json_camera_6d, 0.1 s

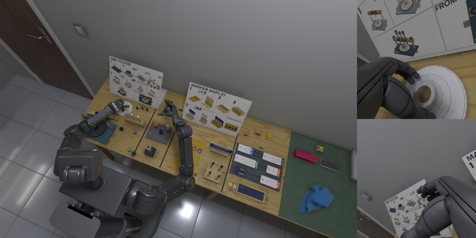R -92 -67 1196, -92 -29 28, 39 -82 43, 81, tips 13 -10 103, 18 89 104, 3 90 105, -11 90 102, -24 88 86. L -420 -91 1556, 8 42 90, 28 86 -42, 61, tips 13 -2 105, 20 -77 106, 5 -74 105, -8 -34 55, -18 -33 50. Base. Camera 1382, 0 -44 -90
{"right": {"position": [-0.092, -0.067, 1.196], "rotation": [-0.101, -0.498, -0.861, 0.390, -0.816, 0.426], "gripper": 0.081, "thumb": [0.013, -0.010, 0.103], "index": [0.018, 0.089, 0.104], "middle": [0.003, 0.090, 0.105], "ring": [-0.011, 0.090, 0.102], "little": [-0.024, 0.088, 0.086]}, "left": {"position": [-0.420, -0.091, 1.556], "rotation": [0.957, -0.285, 0.049, 0.278, 0.862, -0.424], "gripper": 0.061, "thumb": [0.013, -0.002, 0.105], "index": [0.020, -0.077, 0.106], "middle": [0.005, -0.074, 0.105], "ring": [-0.008, -0.034, 0.055], "little": [-0.018, -0.033, 0.050]}, "base": [0.000, 0.000, 0.000]}

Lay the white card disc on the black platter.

{"right": {"position": [-0.092, -0.067, 1.196], "rotation": [-0.102, -0.499, -0.861, 0.390, -0.816, 0.426], "gripper": 0.081, "thumb": [0.013, -0.010, 0.103], "index": [0.018, 0.089, 0.104], "middle": [0.003, 0.090, 0.105], "ring": [-0.011, 0.090, 0.102], "little": [-0.024, 0.088, 0.086]}, "left": {"position": [-0.418, -0.087, 1.564], "rotation": [0.957, -0.285, 0.048, 0.278, 0.862, -0.423], "gripper": 0.055, "thumb": [0.013, -0.004, 0.105], "index": [0.020, -0.074, 0.106], "middle": [0.005, -0.069, 0.105], "ring": [-0.008, -0.034, 0.055], "little": [-0.017, -0.033, 0.049]}, "base": [0.000, 0.000, 0.000]}
